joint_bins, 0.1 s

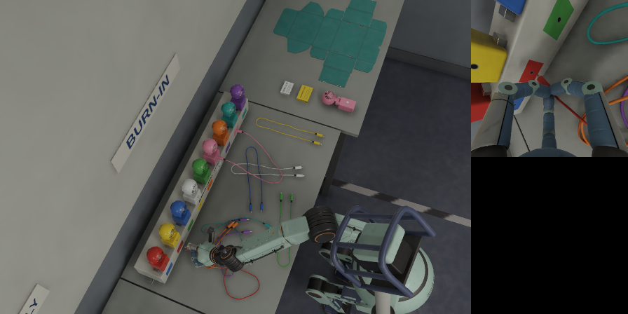R joints -33 28 82 -69 33 -98, 666 289 38, 74 -4 -67, -67 -1 -74, 1, tips 0 -6 129, 9 4 133, -9 4 132. Torso joints 53. Base. Camera 211 709 1868, 22 -42 -88, -92 -40 -4

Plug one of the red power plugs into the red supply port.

129 129 124 135 128 122 0 128 128 128 128 128 128 128 128 128 128 128 128 128
